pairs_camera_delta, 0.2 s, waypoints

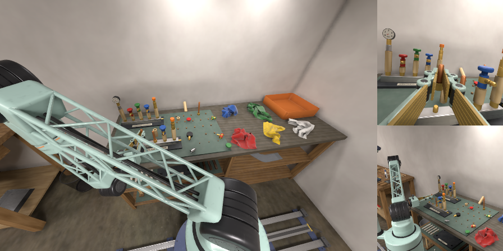R -316 59 837, 11 -67 74, 99 8 -7, 13. Base. Head -45 41. Camera 766, 0 -75 -66

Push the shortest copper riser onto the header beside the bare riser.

position x=+0 y=+8 z=+7 rotation rx=-0.7 ry=+0.0 rz=+0.0 grip=-13 | base forward=+0 left=+0 turn_left=+0.0 | head pan=+1.0 tilt=-0.1
